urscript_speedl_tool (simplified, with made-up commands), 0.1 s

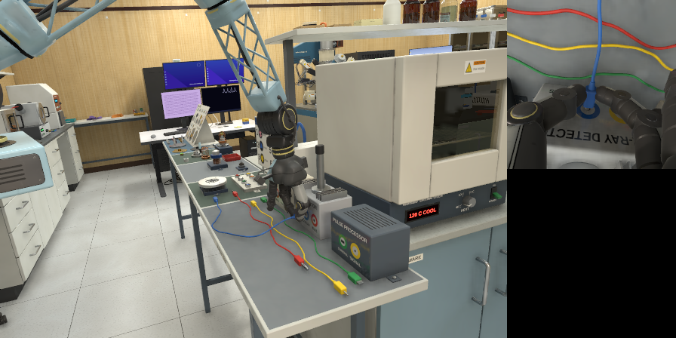R 90 395 913, 13 99 5, -44 1 90, 8, tips 0 -17 175, 30 102 174, 0 14 177, -30 95 176. Camera 1308, -2 27 96, 100 8 0

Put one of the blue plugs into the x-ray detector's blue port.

speedl(in_tool([-0.010, 0.004, 0.001, 0.00, 0.00, 0.00]), a=5)
rq_move(255)
set_thumb([0.000, 0.000, 0.000])
set_index([0.000, 0.000, 0.000])
set_middle([0.000, 0.000, 0.000])
set_ring([0.000, 0.000, 0.000])
